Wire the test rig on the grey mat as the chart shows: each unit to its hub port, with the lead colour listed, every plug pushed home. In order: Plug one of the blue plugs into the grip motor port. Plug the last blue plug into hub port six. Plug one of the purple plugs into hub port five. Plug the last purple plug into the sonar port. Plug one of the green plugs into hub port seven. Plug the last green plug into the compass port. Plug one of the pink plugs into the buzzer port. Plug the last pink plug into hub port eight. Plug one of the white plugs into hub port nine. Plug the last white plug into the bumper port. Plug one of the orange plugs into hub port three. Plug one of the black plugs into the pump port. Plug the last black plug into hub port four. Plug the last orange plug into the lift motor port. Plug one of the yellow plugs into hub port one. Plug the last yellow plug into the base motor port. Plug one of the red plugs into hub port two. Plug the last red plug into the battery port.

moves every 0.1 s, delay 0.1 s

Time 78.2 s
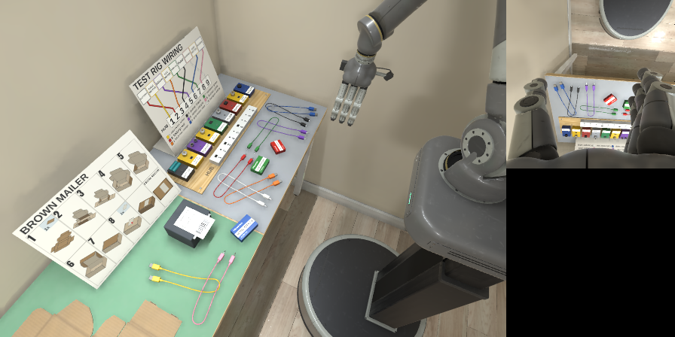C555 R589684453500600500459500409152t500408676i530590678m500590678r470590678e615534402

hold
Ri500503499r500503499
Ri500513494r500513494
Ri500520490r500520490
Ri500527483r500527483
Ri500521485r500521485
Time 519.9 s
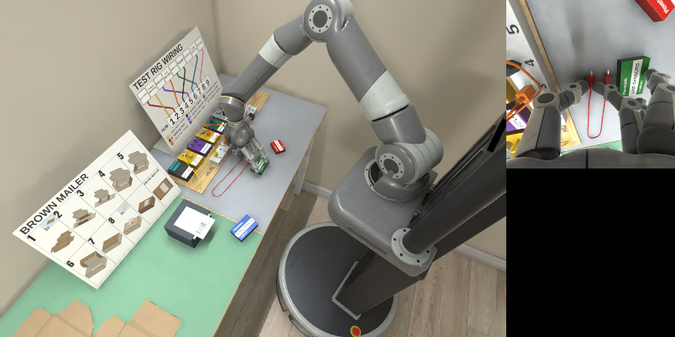C555 R491739433509599493579489440008t500483675i530601673m500515677r470602673e548595427

Ri500514491r500516489
Rt500498500i500511493r500512491
Rt500498500i500509494r500508493
Ri500507495r500505496
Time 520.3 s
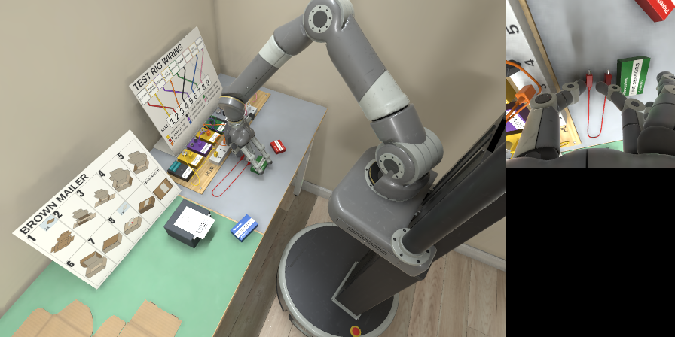C555 R491739433509599493579489440017t500479676i530620661m500519678r470621660e548595427

hold
hold
R499498499505501498500
R498496499510502496500i500501499
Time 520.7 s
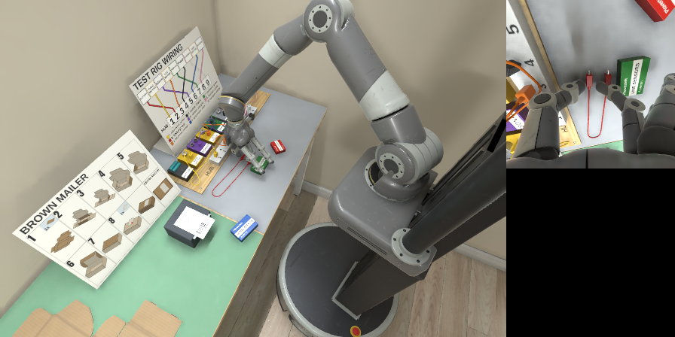C555 R491739433509599494579489440018t500478676i530624658m500520678r470625657e547594425

R498497497514503494500
R498498498516503493500
R498499498516503492500
R498499498515502492500
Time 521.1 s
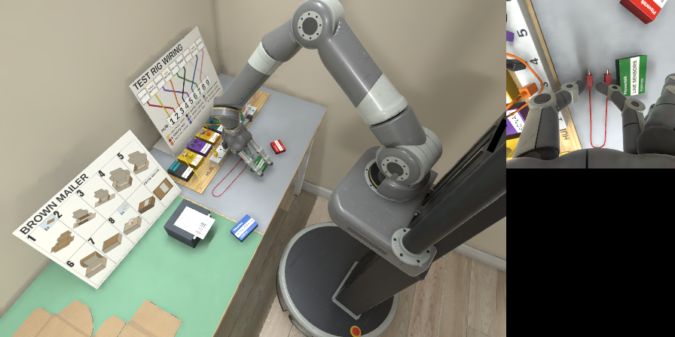C555 R491737433518597513576495435018t500478676i530625657m500520678r470624657e535591411

R499499499510501495500
hold
hold
R500500500
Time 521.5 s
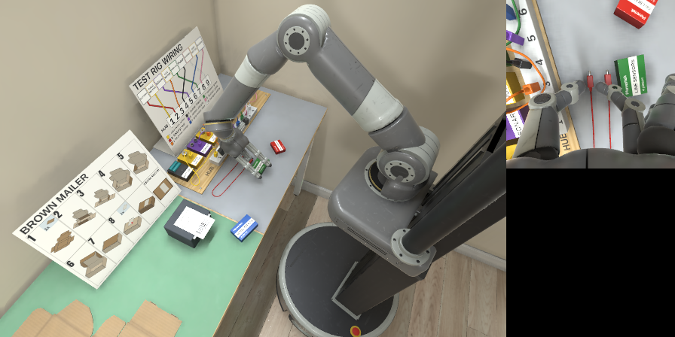C555 R490737433524594524574498433018t500478676i530625657m500520678r470624657e531592405

hold
hold
R500503500
R500506500
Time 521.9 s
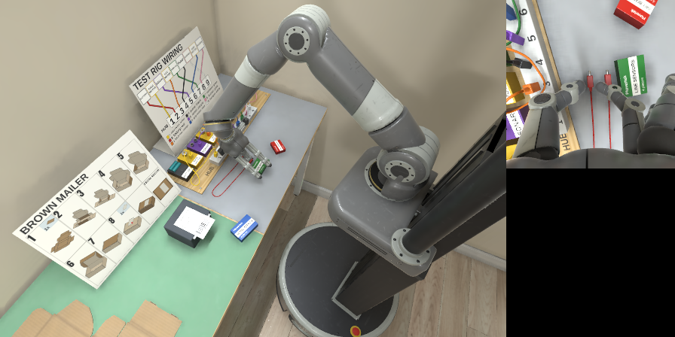C555 R490737433524594524575498433018t500478676i530625657m500520678r470624657e531592405

R500507499
R500507499
hold
R501503499500500499500
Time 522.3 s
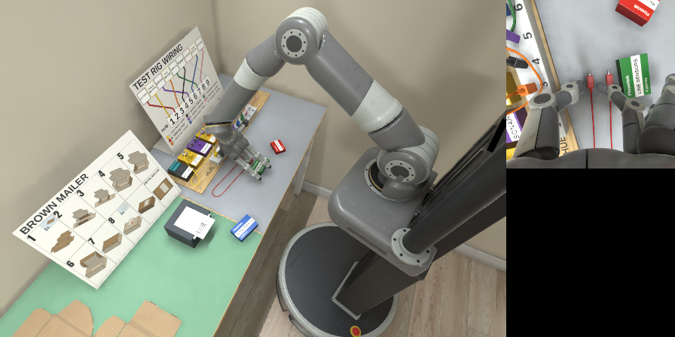C555 R490740432524594525574499433017t500479675i530625657m500520678r470624657e529594405

hold
hold
hold
R501502499t500499501
R501501499t500503501m500496500
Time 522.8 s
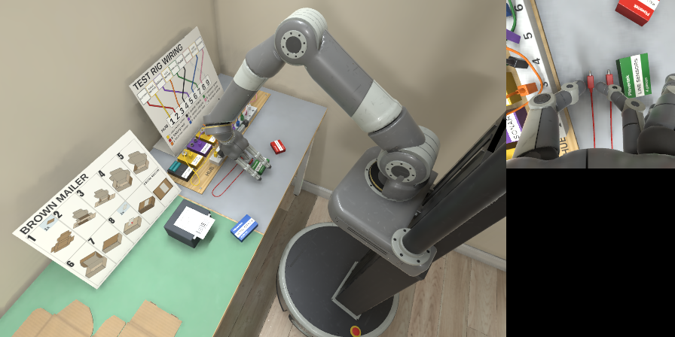C555 R490740432524594525574499433017t500479675i530625657m500520678r470624657e529594405

Rt500504500
R501501500t500505500m500495500
Rt500506500m500495500
R501500499t500505500m500495500
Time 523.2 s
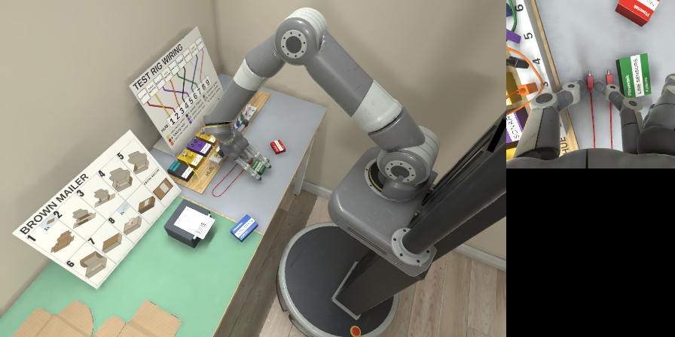C555 R490739432524594525574499433010t500482676i530625657m500515678r470624657e529594405

Rt500506500m500499500
Rt500503498i500499501m500496498
Rt500505497i500493505m500492496r500496503
Ri500493506r500492506
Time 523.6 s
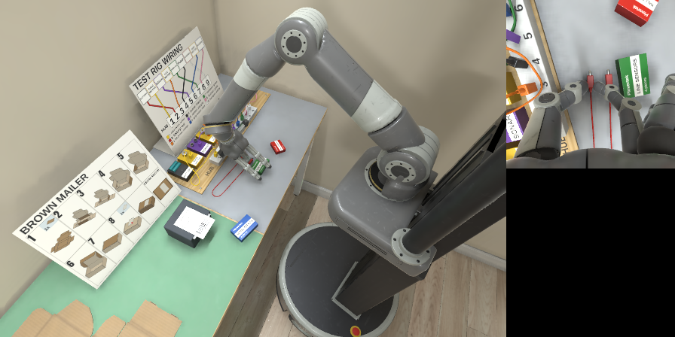C555 R490739432524594525574498433007t500484676i530622659m500514678r470623658e529594405

Rt500505498i500492506m500492497r500493506
Ri500492506r500492506
Ri500492506r500492506
R500501500i500492505r500492506
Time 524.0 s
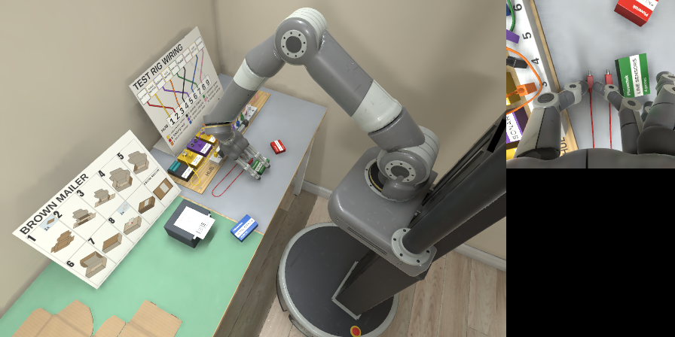C555 R490739432525594525574498433006t500484676i530612666m500513678r470613666e529594405

Ri500492505r500492505
Ri500492505r500495503
R500500500i500493504r500498501
R500499500r500497501
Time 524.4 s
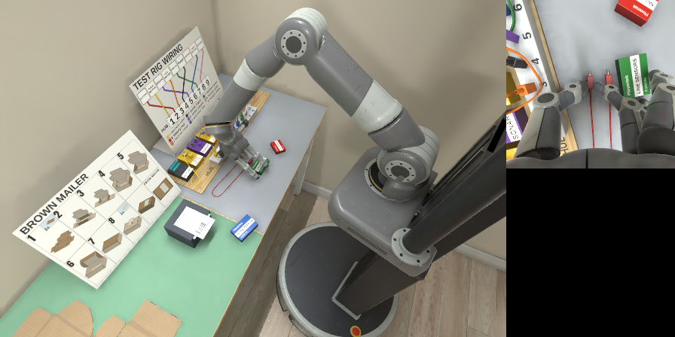C555 R490739432524594525574498433006t500484676i530603672m500513678r470606671e529594405

R500498500
R500496500r500496502
R500494501r500497502
R501485501
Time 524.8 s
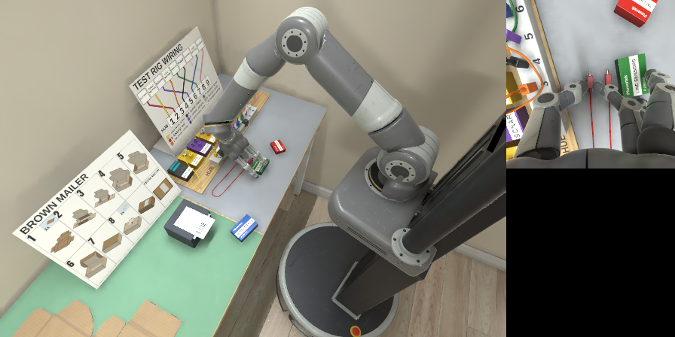C555 R490738432524594525574498433006t500484676i530601673m500513678r470602673e530593405

R502475502500501501500
R504464506501503501500
R507458512501506500500m500493498
R509462525500508500500t500504499i500502499m500494498r500503498
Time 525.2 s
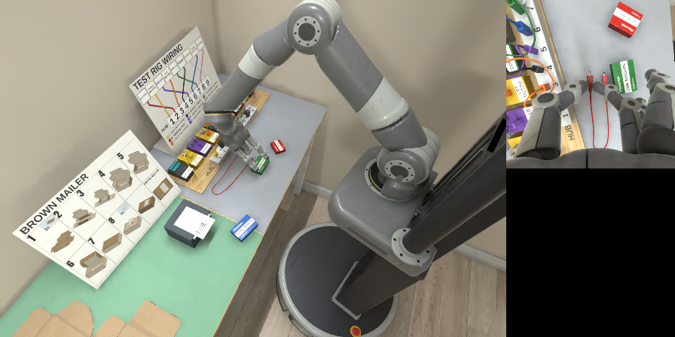C555 R492723435524594525571500430006t500484676i530601673m500513678r470600674e538583403

R511472540500510501500i500503498m500493498
R513486551500511500500t500505498i500502499m500492497
R514497556500511499500m500493498r500500499
R513501557500511500500t500503499i500502499m500495499r500502499
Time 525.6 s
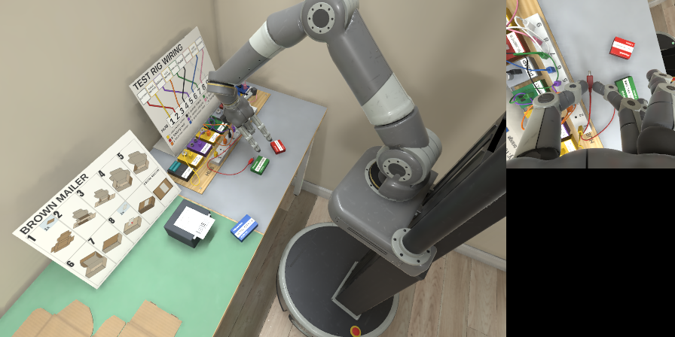C555 R497715456528594520559500420006t500484676i530603672m500513678r470603672e543583411

R513500557500511500500i500504498m500495498r500504498
R514499557500511500500i500505497r500505497
R514500557501510500500i500504497r500504498
R513502556501510500500
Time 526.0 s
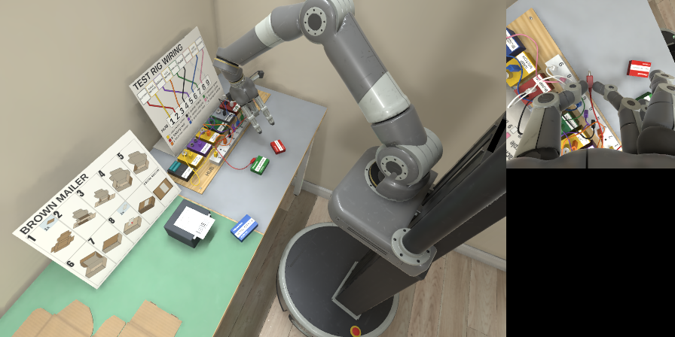C555 R503715481531594515545499411006t500484676i530608669m500513678r470608669e545592422

R512504554501510500500
R509515543501508501500t500502499i500502499r500501499
R504526529501505501500t500502501i500516488m500501502r500515488
R498493491500498500500t500503501m500499502
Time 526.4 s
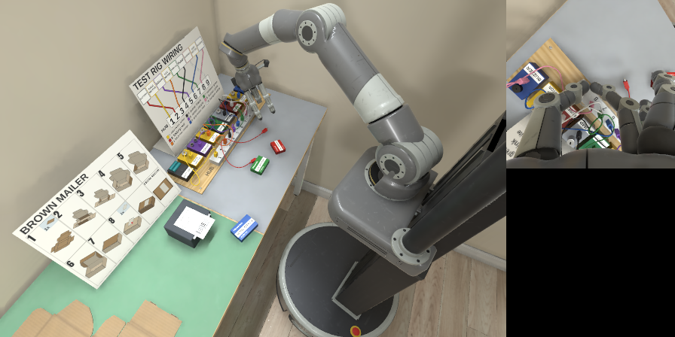C555 R507722500532594511533499406000t500486675i530613666m500509677r470613666e545607432

Rt500503501
Rt500501500m500499500
Rt500504499i500498502m500495498r500498502
R499502502i500496503m500494498r500495504
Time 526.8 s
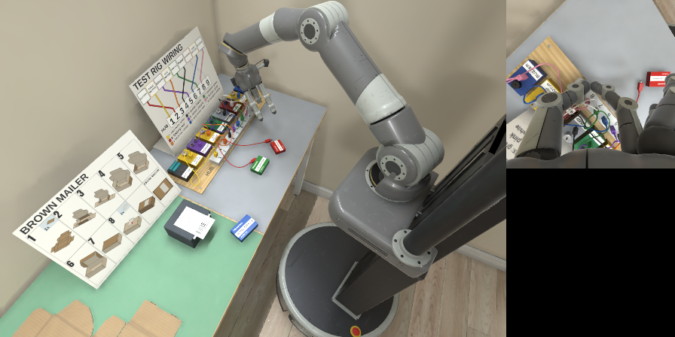C555 R506717496532594512536499407000t500488676i530624657m500509678r470624658e545601429

Rt500506498i500495505m500492497r500494505
Ri500493506m500492497r500492506
Ri500492506r500492506
Rt500505498i500492506r500492506
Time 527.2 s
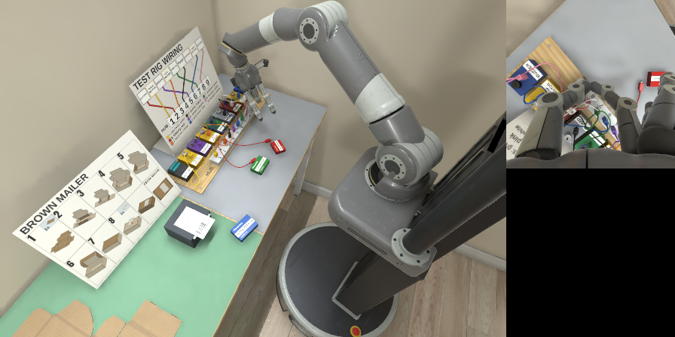C555 R506717495532594512536499407000t500489676i530616664m500508678r470615665e545601429

Ri500492505r500492505
Ri500492505r500492505
Ri500492505r500492505
Ri500492505r500493504
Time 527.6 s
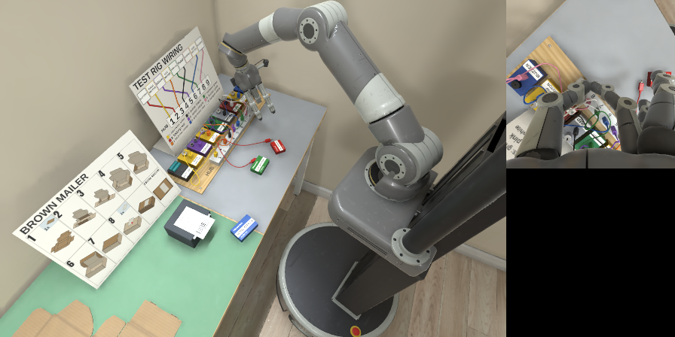C555 R506717495532594512536499407000t500489676i530606670m500508678r470605671e545600429

hold
Ri500496502
hold
hold
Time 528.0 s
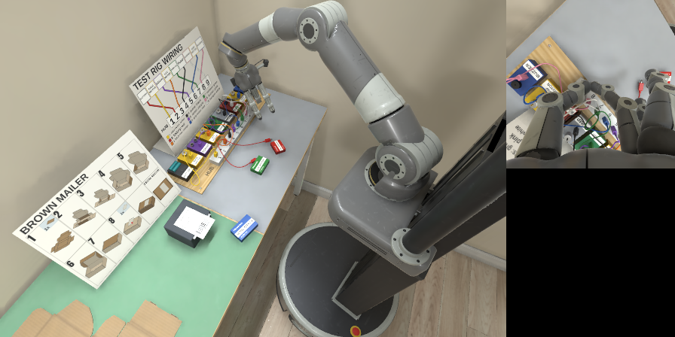C555 R506717495532594512536499407000t500489676i530600674m500508678r470601673e545600429

hold
hold
hold
hold
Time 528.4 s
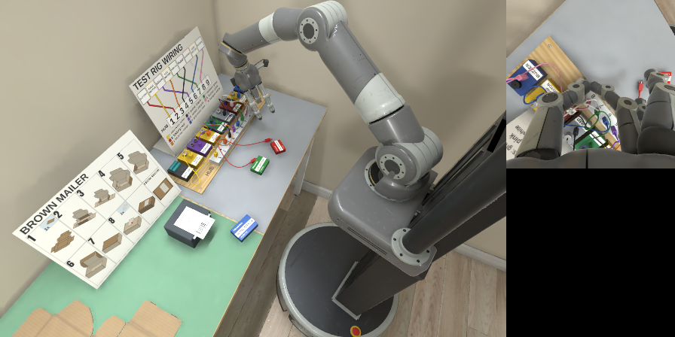C555 R506717495532594512536499407000t500489676i530600674m500508678r470601673e545600429

hold
hold
hold
hold
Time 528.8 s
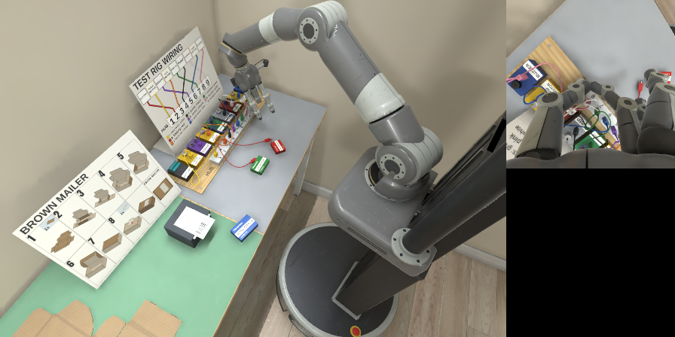C555 R506717495532594512536499407000t500489676i530600674m500508678r470601673e545600429

hold
hold
hold
hold
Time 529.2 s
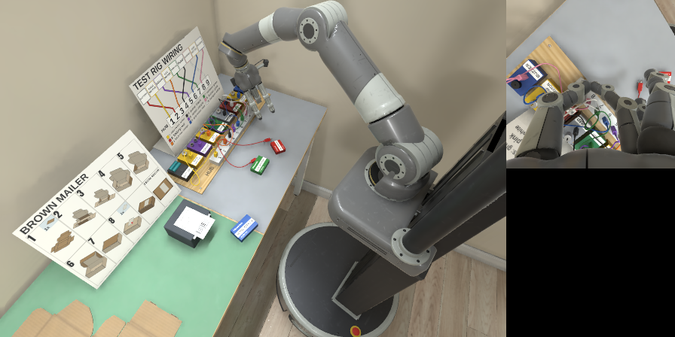C555 R506717495532594512536499407000t500489676i530600674m500508678r470601673e545600429

hold
hold
hold
hold
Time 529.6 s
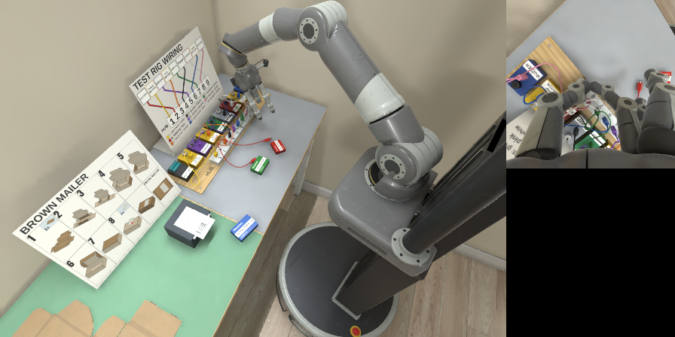C555 R506717495532594512536499407000t500489676i530600674m500508678r470601673e545600429

hold
hold
hold
hold
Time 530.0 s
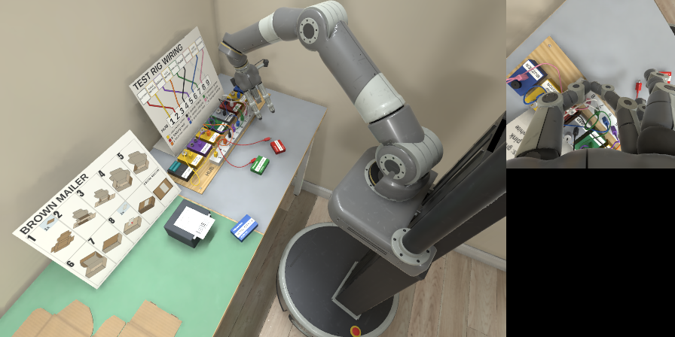C555 R506717495532594512536499407000t500489676i530600674m500508678r470601673e545600429

hold
hold
R504500488499500503500
R507501474498499506500t500501499i500507496m500497498r500506497
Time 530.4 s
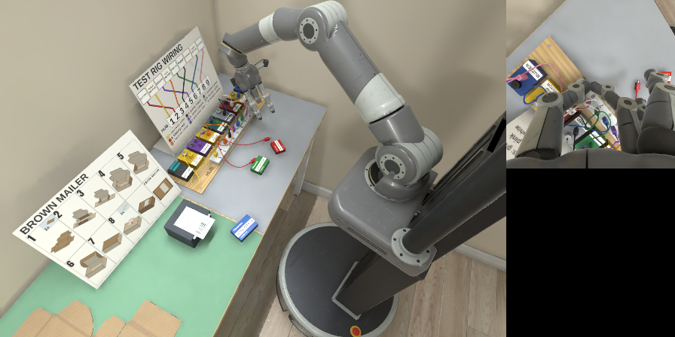C555 R506717493530595511536499407000t500489676i530600674m500508678r470601673e547598429

R511500463497498510500t500495499i500516490m500505499r500516490
R513501456495498512500t500490500i500520487m500510500r500519487
R513502452494498513500i500518487m500510501r500517487
R513505453495498513500m500507501
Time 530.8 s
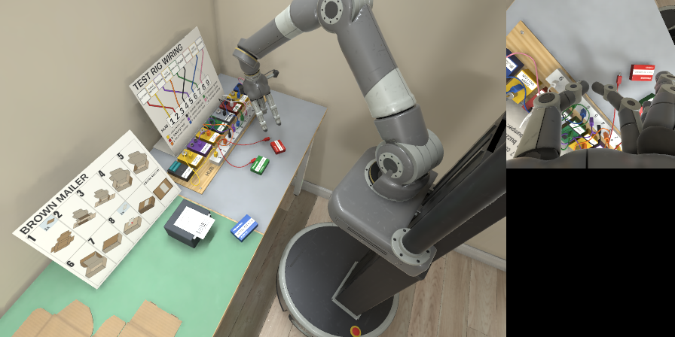C555 R511718475514599506539500408011t500482676i530620661m500516678r470619661e559583425

R511513460495499511500
R509521470496500508500
R506524481497500505500
R503523488498500503500
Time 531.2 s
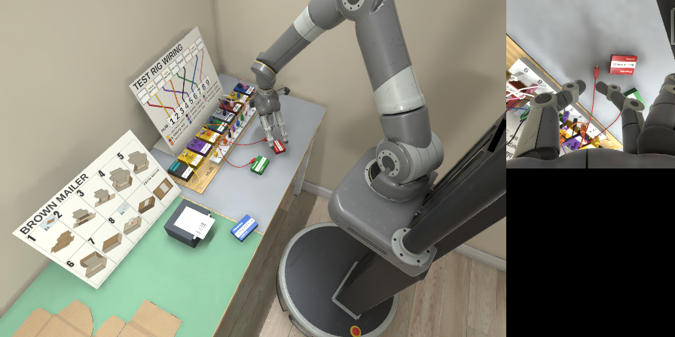C555 R515726461502600502540501408017t500479676i530624657m500519678r470624657e566580425

R502514494
hold
hold
hold
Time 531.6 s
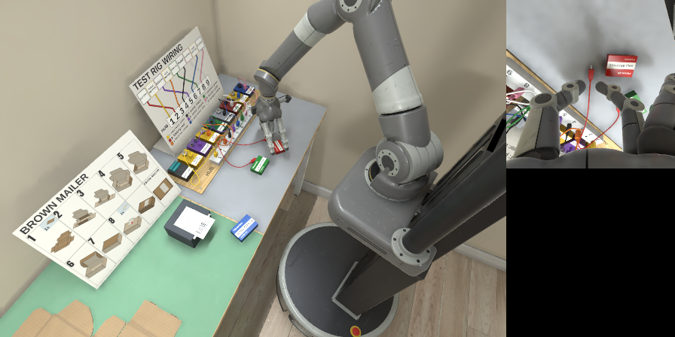C555 R516729459500600501540500408017t500479676i530624657m500519678r470624657e565581426

hold
R499511500499499500500
R499520500
R499521500
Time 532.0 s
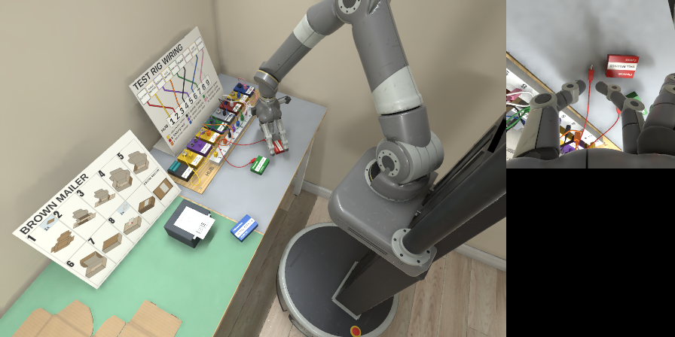C555 R515734459500600500541499409017t500479676i530624657m500519678r470624657e564584429

R499516500
R500510501500500501500
R499506503
R499505503
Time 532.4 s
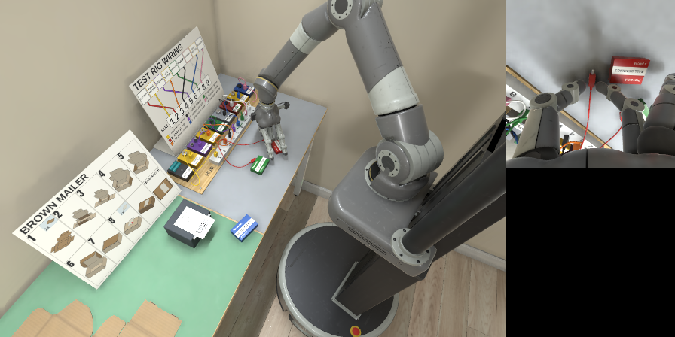C555 R515739460500600499541500409017t500479676i530624657m500519678r470624657e563588431

R499504502
hold
hold
Rt500498500
hold
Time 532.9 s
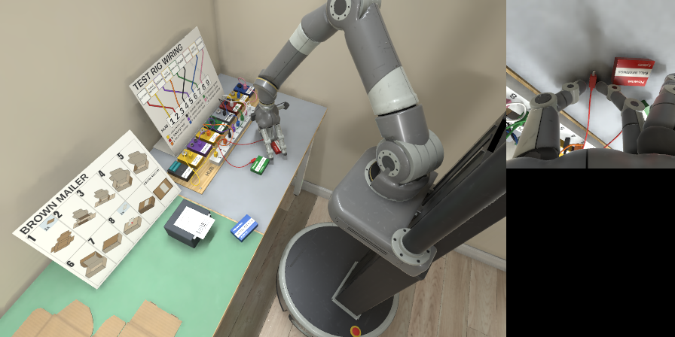C555 R515740460500600500541500409016t500480675i530624657m500519678r470624657e562589432

Rt500503501m500495500
hold
Rt500504500m500494500
R501501499t500506500m500494500
Rt500502499m500498499
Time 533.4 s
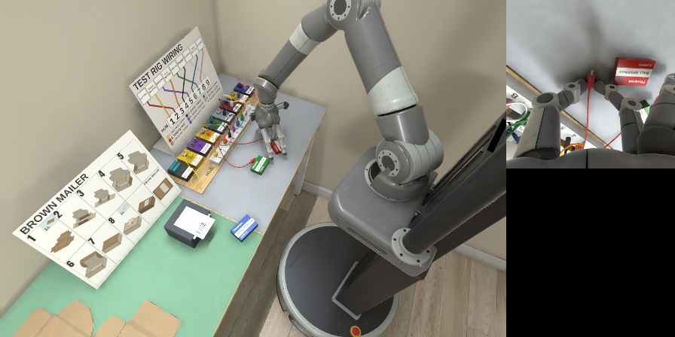C555 R515740461499600500541500409009t500482676i530624657m500515679r470624657e562589432

Rt500504498i500499501m500494497r500498502
Rt500506497i500495505m500492496r500495504
Ri500492507m500493497r500492506
Ri500492507r500492506
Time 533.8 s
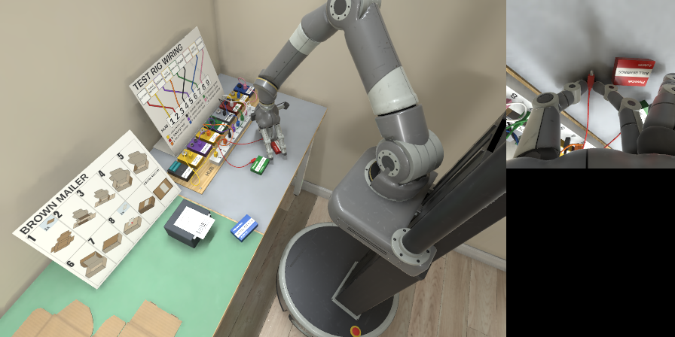C555 R515740460500600500541500409008t500483676i530620661m500514678r470619661e562589432

R500498500i500492506r500493505
R500491500r500493505
R500482502i500495503r500493505
R500473507500501500500i500495503r500494504
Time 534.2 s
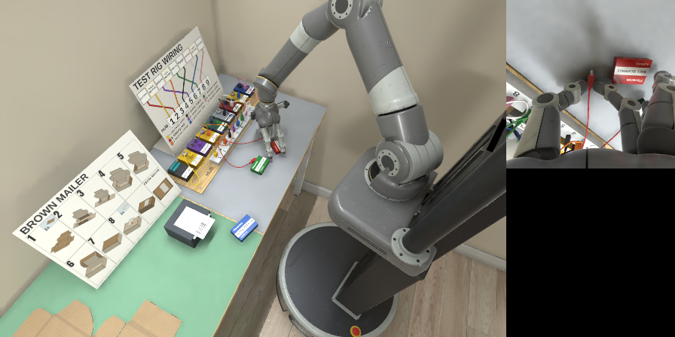C555 R515736461500600500541500409008t500483676i530611668m500514678r470611667e564586430

R499467515500502499500i500494504r500494504
R498469525499503499500i500494504r500494504
R497475533499503500500r500494504
R495485541500502500500i500498501r500495503
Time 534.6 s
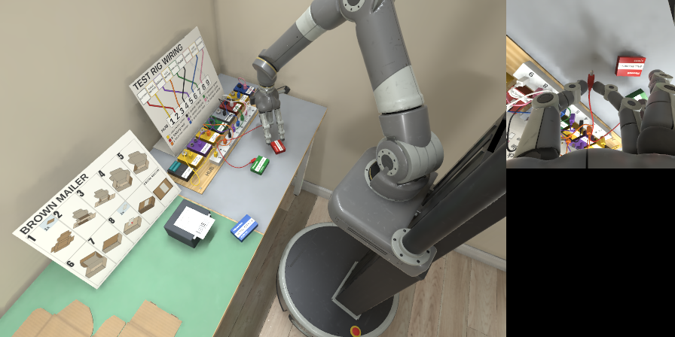C555 R514723471500600499537499407008t500483676i530605672m500514678r470604672e569583430

R494494546500502500500
R493498547500502500500
R493500547500502500500i500498501
R492505542501502500500
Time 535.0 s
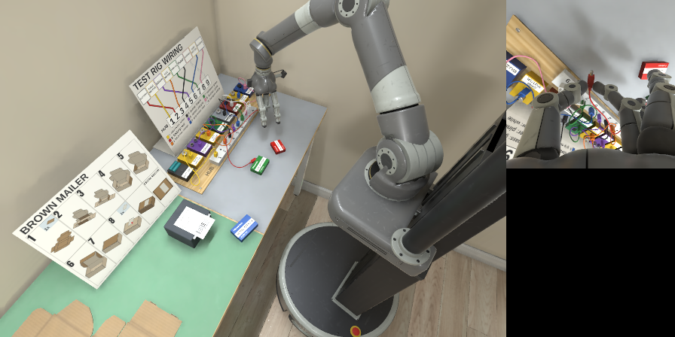C555 R511721491500600498535498406007t500483676i530604672m500514678r470601673e568593437

R491512535501502500500
R491519520
R493522507
R496514501
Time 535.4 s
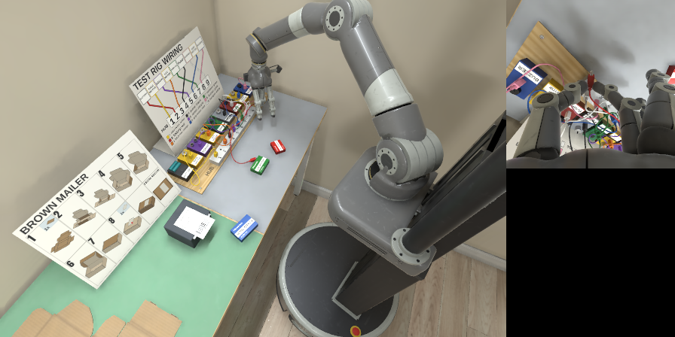C555 R507728501501600498533498406007t500483676i530602673m500514678r470601673e564605443

hold
hold
hold
hold
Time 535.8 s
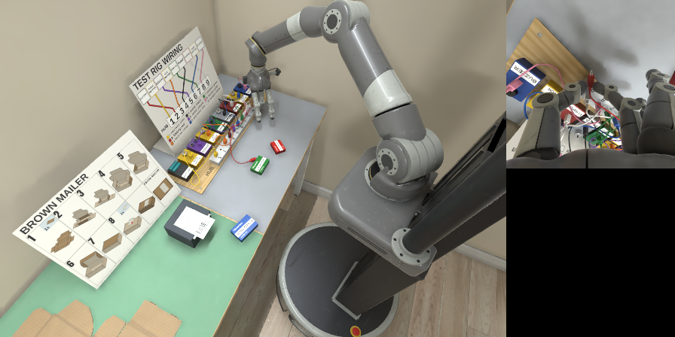C555 R507729501500600499533499406007t500483676i530602673m500514678r470601673e563605443

hold
hold
R500506500501500500500
R500511501
R500508501
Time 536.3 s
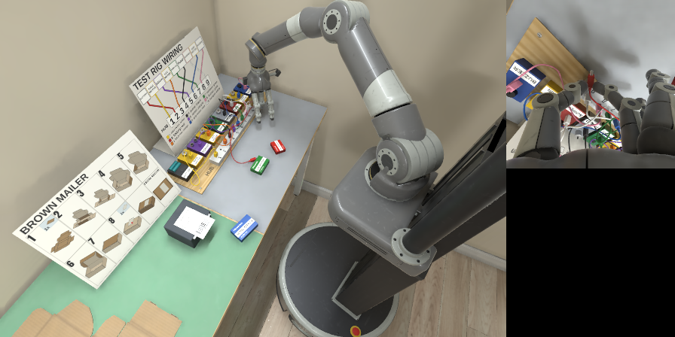C555 R507732502500600500533500406007t500483676i530602673m500514678r470601673e563606443

hold
hold
hold
hold
R500502500
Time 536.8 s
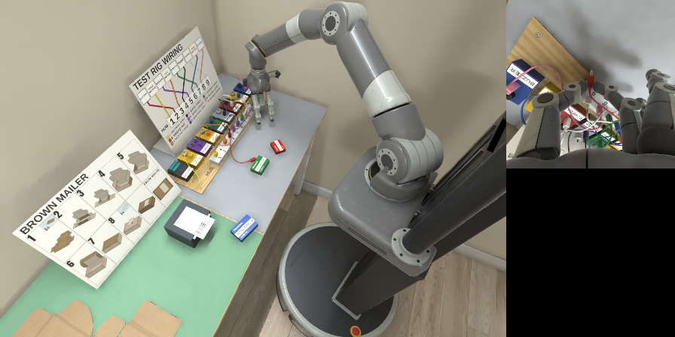C555 R507732502500600500533500406007t500483676i530602673m500514678r470601673e563607443

R500503500t500504499m500494498r500501499
R500504500i500501499m500495498r500503498
R500505500t500503499i500503498r500505497
R500505499i500505497m500495499r500506497
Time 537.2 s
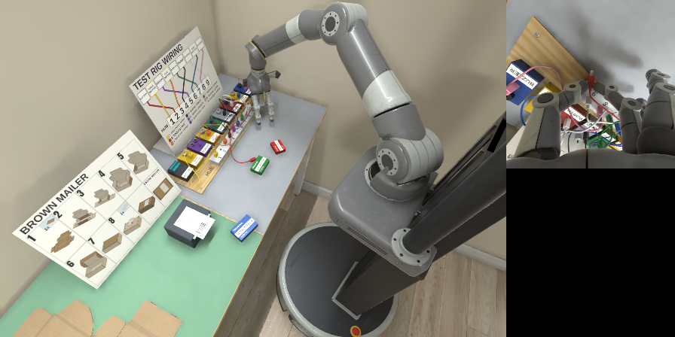C555 R507733502500600500533500406008t500484675i530603672m500514678r470603672e563607443

Ri500505497r500505497
Ri500505497r500504498
Rt500502500i500504497m500495498r500504498
Ri500503498r500503498
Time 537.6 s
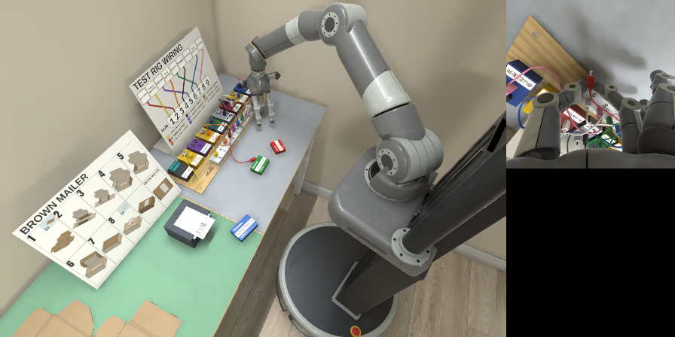C555 R507734502500600500533500406006t500484675i530609669m500513678r470610668e563608444

Ri500503498r500502499
hold
R500501500501500496500t500504499i500499500m500494498r500499500
R500501500504500489500t500505498i500495503m500492497r500497502
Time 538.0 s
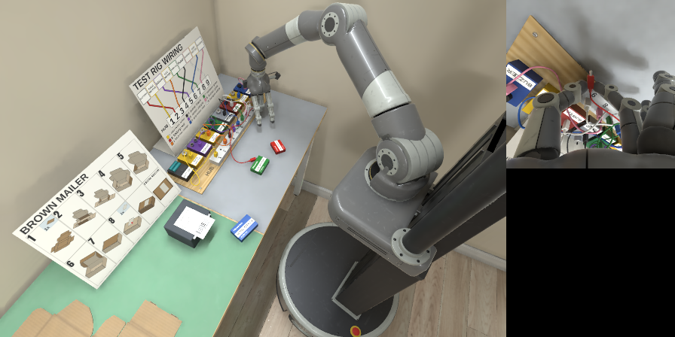C555 R507734502503600501533500406008t500483676i530611667m500514678r470611668e561608443

R499502500505500484500i500493504r500495503
R499502500506500483500i500494504r500493504
R501503500506500482500i500494503
R501503500506500482500i500496503r500495503
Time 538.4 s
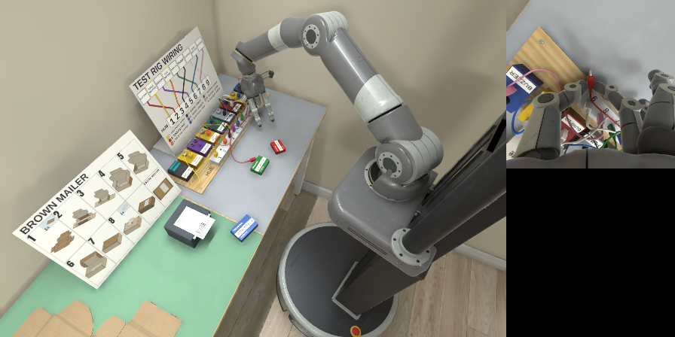C555 R508734502527596509533500406007t500484676i530603672m500514678r470604672e546613437

R499504500506500482500
R499504500507500482500
R499506499506500482500i500498501r500498501
R498506499506500483500i500499500
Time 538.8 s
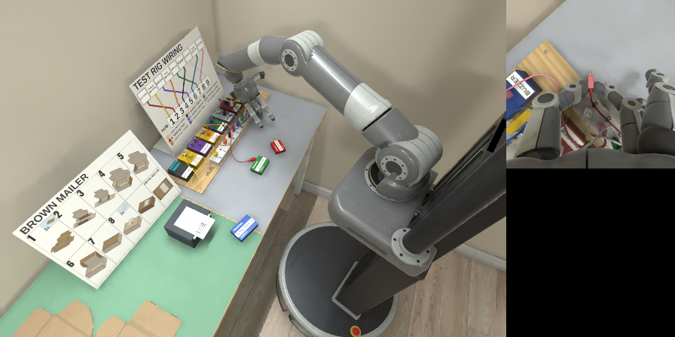C555 R508736502550585517533500406007t500484676i530601674m500514678r470601673e533626430

R498506499505500487500
R498505499503500492500
R499503499
hold
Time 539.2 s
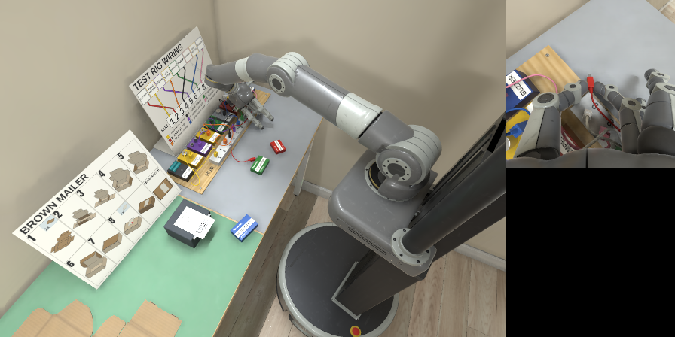C555 R507737502560577521533500406007t500484676i530600674m500514678r470600674e528636427

R501497500500500501500
R503491501499500502500
R504483502498500506500
R504478502497500510500
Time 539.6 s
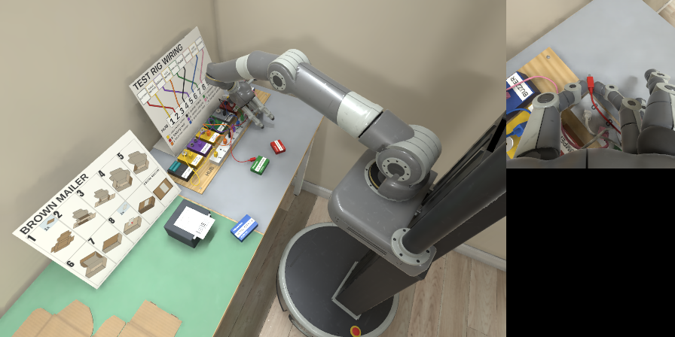C555 R508734502557580520533500406007t500484676i530600674m500514678r470600674e530629428

R504480501497500509500
R502490500498500505500
hold
R499501500
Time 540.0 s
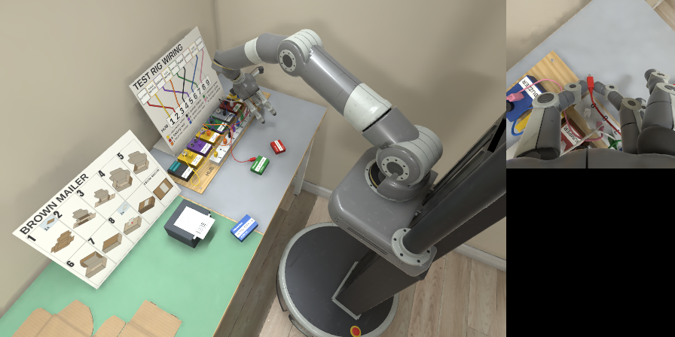C555 R509729503550585518533500406007t500484676i530600674m500514678r470600674e534620429

hold
Rt500505498m500490496
R500497499t500509497m500485494
R501493497t500511496i500498501m500482492r500498501
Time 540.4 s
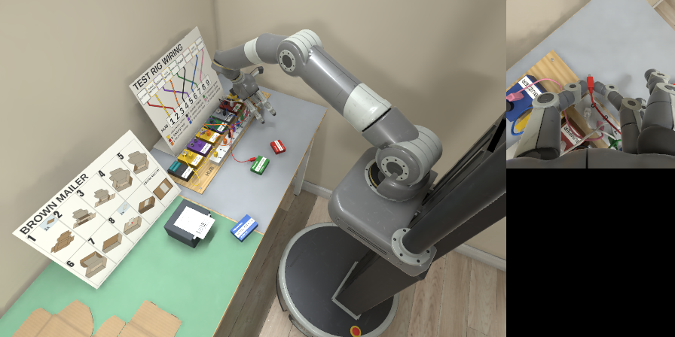C555 R509728502550585518533500406007t500484676i530600674m500514678r470600674e534620429

R502490496i500496502m500482492r500496501
R502489496500501501500i500496502r500496502
R502488495i500496502r500497501
R502486493499501500500
